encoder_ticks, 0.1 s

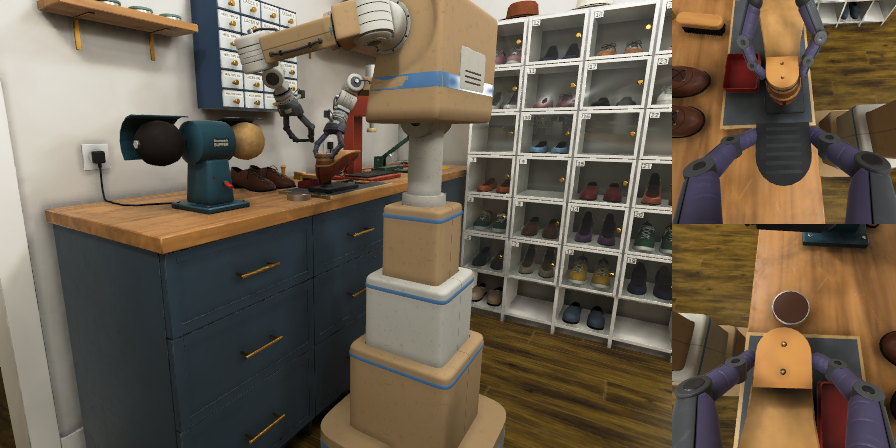R joints 73 28 -77 83 -65 6 141, 431 -77 1048, 0 57 -82, 100 1 0, 52, tips 0 -35 146, 0 33 147. L joints 78 23 -71 85 -72 4 150, 430 42 1107, 0 -57 -82, -100 -1 0, 47, tips 0 31 146, 0 -32 146. Torso joints 662. Base. Camera -510 1153 1135, 57 -79 -22, -81 -59 0
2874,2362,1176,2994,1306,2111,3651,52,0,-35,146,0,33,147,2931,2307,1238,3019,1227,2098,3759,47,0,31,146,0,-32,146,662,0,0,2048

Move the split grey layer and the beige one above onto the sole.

2873,2363,1177,2996,1306,2111,3652,33,0,-13,140,0,4,137,2931,2307,1238,3019,1227,2098,3759,32,0,0,133,0,13,126,662,0,0,2048
